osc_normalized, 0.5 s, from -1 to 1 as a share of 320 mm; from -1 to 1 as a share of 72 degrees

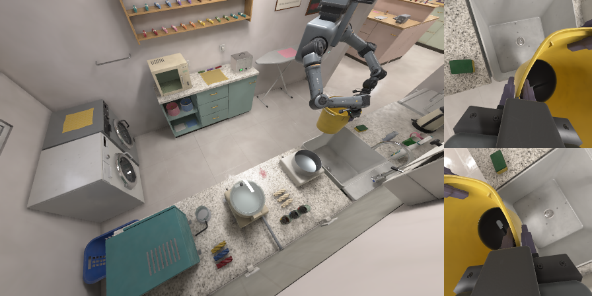R 514 -80 1117, 21 35 -91, 73 -68 -10, 17. L 514 82 1117, 21 -36 -91, -73 -67 10, 17. Base. Camera 343 -1462 2045, -39 40 -83, 74 67 -3

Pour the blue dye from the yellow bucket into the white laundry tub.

[0.000, 0.000, 0.000, 0.000, 0.000, 0.000, 1.00, 0.000, 0.000, 0.000, 0.000, 0.000, 0.000, 0.99, 0.071, 0.079, 0.006]
